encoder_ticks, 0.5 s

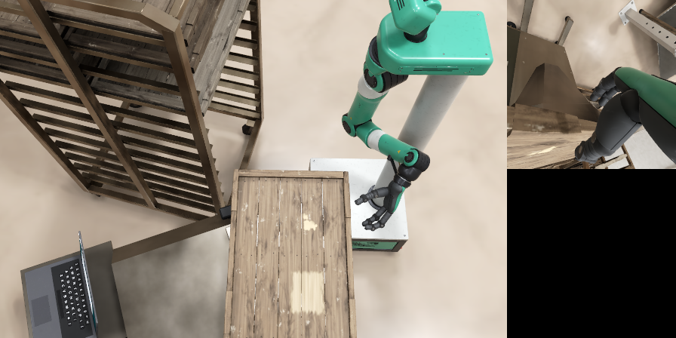R joints -121 -13 141 -49 -98 -87, 112 368 1048, 88 45 -13, -36 46 -82, 95, tips 21 1 153, 30 115 155, 6 116 155. Camera 434 1003 2758, 5 -43 -90, -100 -4 -4
667,1899,3648,1490,936,1059,95,21,1,153,30,115,155,6,116,155

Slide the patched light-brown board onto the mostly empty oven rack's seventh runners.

613,1809,3633,1431,944,926,94,21,1,153,30,116,155,6,115,154
